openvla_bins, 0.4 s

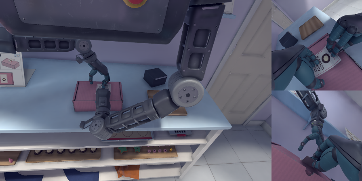R -173 13 763, -14 -19 97, 5 -98 -18, 0, tips 15 40 124, 24 50 125, 5 51 125, -10 43 57. L -207 -40 809, -33 73 59, -93 -16 -32, 46, tips 15 -16 124, 21 -78 125, 4 -78 125, -12 -78 122. Base. Camera 624, 13 -76 -64

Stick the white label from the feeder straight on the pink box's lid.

128 126 127 128 128 128 0 125 103 140 131 142 134 128 140 135 128 128 128 126 136 135 128 128 128 124 128 128 128 128 128 128 128 128 128 128 128 128 128 128 128
